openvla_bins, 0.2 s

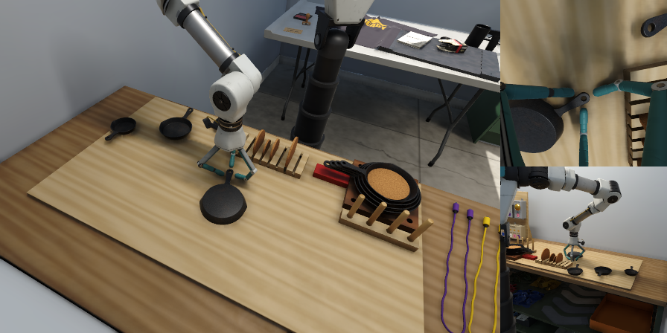R -62 34 789, -6 68 73, 91 -26 32, 38, tips 0 -25 167, 22 12 167, -22 13 167. Base. Camera 596, 6 -68 -73

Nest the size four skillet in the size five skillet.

128 128 128 128 128 128 47 128 130 128 125 127 128 131 126 128 128 128 128
